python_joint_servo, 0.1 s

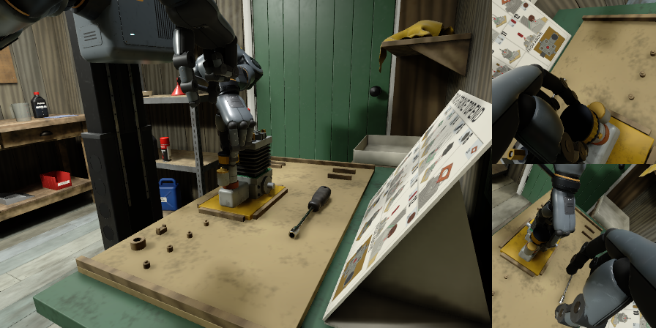R joints 30 54 -14 94 96 -95 -64, 544 -285 285, 0 0 -100, -5 100 0, 26, tips 17 17 124, 26 75 125, 6 44 75, -13 40 66. L joints 39 18 -71 100 18 -73 58, 459 -118 142, -12 2 -99, -88 46 12, 25, tips 11 -18 123, 26 -73 125, 6 -45 63, -14 -43 56. Torso joints 801. Base. Camera 848 -650 301, -53 81 -26, 84 54 -5
right.servo_j([0.522, 0.947, -0.237, 1.644, 1.672, -1.651, -1.125])
right.gripper.move(0.026)
right.move_thumb(0.017, 0.017, 0.124)
right.move_index(0.026, 0.075, 0.125)
right.move_middle(0.006, 0.044, 0.075)
right.move_ring(-0.013, 0.040, 0.066)
left.servo_j([0.674, 0.322, -1.237, 1.752, 0.309, -1.278, 1.009])
left.gripper.move(0.025)
left.move_thumb(0.011, -0.018, 0.123)
left.move_index(0.026, -0.073, 0.125)
left.move_middle(0.006, -0.045, 0.063)
left.move_ring(-0.014, -0.043, 0.056)
torso.move(0.801)
base.move(0.000, 0.000, 0.000)

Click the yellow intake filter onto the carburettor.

right.servo_j([0.522, 0.946, -0.238, 1.644, 1.672, -1.650, -1.124])
left.servo_j([0.679, 0.319, -1.234, 1.746, 0.322, -1.289, 1.004])
left.gripper.move(0.027)
left.move_thumb(0.011, -0.016, 0.123)
left.move_index(0.026, -0.074, 0.125)
left.move_ring(-0.013, -0.043, 0.056)
